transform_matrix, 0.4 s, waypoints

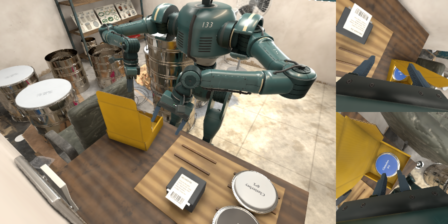R 378 -208 256, 22 -8 -97, -60 -80 -7, 29. L 500 113 280, 33 -27 -90, 23 -90 36, 90. Base. Camera 866 411 763, -59 -46 -66, -59 81 -3
right matrix: 0.773 -0.596 0.216 0.378 -0.595 -0.800 -0.080 -0.208 0.220 -0.067 -0.973 0.256; gripper: 0.029
left matrix: 0.915 0.234 0.330 0.500 0.330 -0.904 -0.273 0.113 0.234 0.359 -0.904 0.280; gripper: 0.090
base: 0.000 0.000 0.000

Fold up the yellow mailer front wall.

right matrix: 0.593 -0.798 0.110 0.354 -0.796 -0.601 -0.073 -0.225 0.125 -0.044 -0.991 0.186
left matrix: 0.899 -0.021 0.438 0.486 0.083 -0.973 -0.217 0.115 0.430 0.232 -0.873 0.255; gripper: 0.051
